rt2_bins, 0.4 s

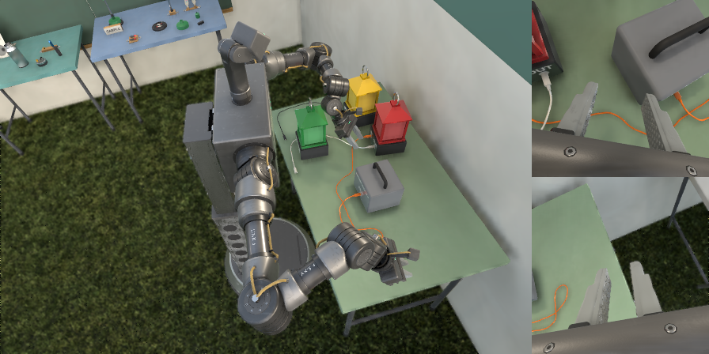R 462 -521 404, 61 2 -79, 0 -100 -2, 23. L 489 129 209, 51 -32 -80, -52 -85 1, 49. Base. Camera 175 -868 1374, -7 60 -80, 99 -6 -13

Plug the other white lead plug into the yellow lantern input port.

0 127 128 128 128 128 128 201 128 127 128 128 128 128 141 47 132 109
